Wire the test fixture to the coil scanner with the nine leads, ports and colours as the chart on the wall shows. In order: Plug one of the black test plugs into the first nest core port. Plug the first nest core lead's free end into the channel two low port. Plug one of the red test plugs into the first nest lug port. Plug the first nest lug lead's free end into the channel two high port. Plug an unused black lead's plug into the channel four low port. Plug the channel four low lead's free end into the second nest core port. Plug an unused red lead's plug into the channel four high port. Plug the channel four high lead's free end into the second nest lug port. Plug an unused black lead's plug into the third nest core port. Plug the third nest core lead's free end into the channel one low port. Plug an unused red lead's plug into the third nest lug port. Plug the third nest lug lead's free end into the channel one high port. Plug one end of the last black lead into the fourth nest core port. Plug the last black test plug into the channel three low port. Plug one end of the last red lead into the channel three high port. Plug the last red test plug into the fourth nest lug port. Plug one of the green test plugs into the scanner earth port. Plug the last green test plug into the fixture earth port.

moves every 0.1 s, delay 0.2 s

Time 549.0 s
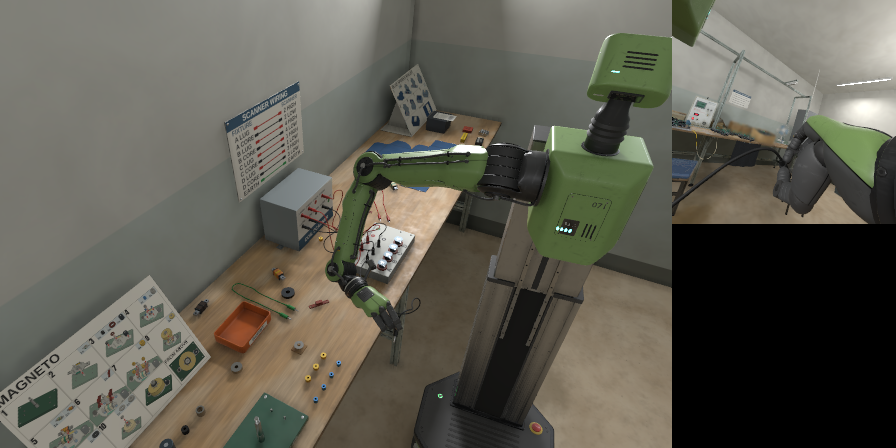C537 R538707426558563448518428433002t518535606i518557608m507546562r490543556e528643506

R498494506492500496500t502517491i504484489
Rt501512494i502488492
R500499501499500499500t501508496i502492495r500501499
hold
hold
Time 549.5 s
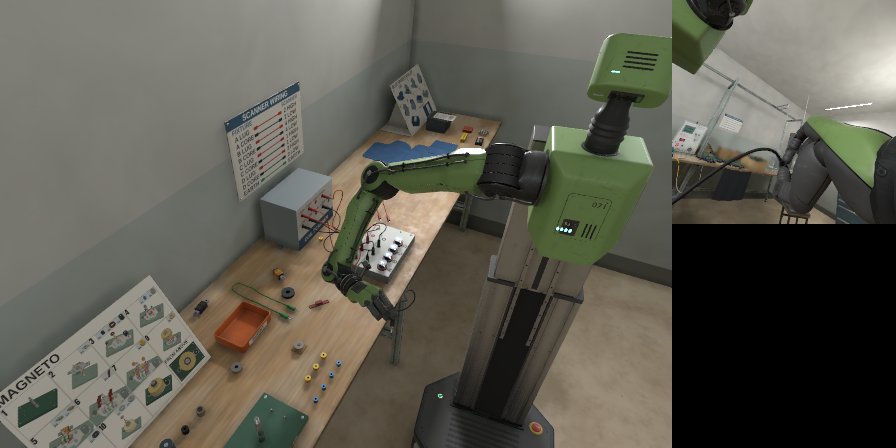C537 R537703429563550441513418444001t518535606i522557608m507546562r490543556e531648507

Rr500500501
hold
hold
B500500498
B500500493
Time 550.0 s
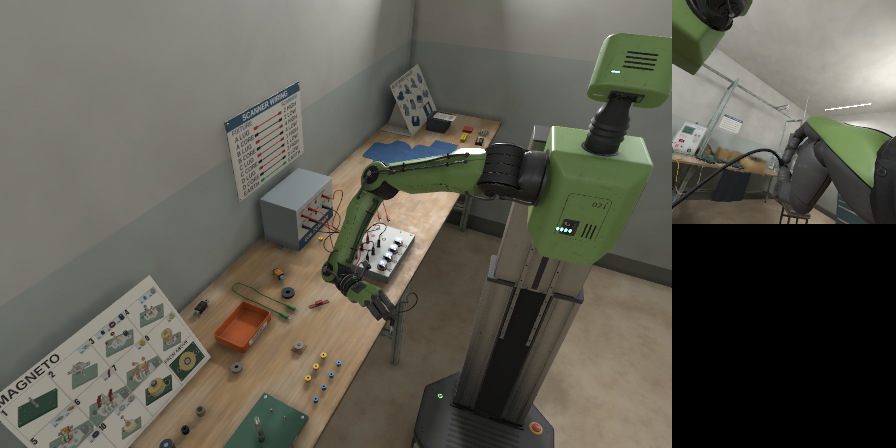C537 R537703429563550441512418444002t517535606i519557608m507546562r490544556e531648507

B500500485
B500500477
B500500470
B500500463
B500500456
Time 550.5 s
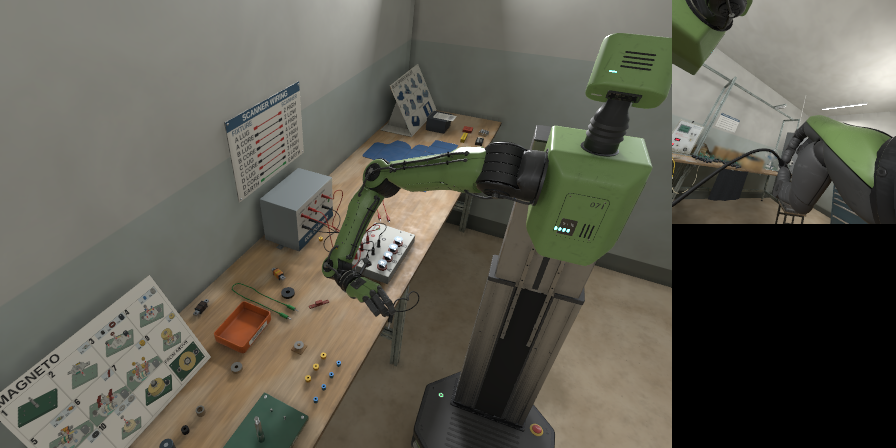C537 R535703434560550438509418443002t517535606i519557608m507546562r490544556e534648513

B500500449
R500500501 B500500443
B500500438
B500500433
B500500429
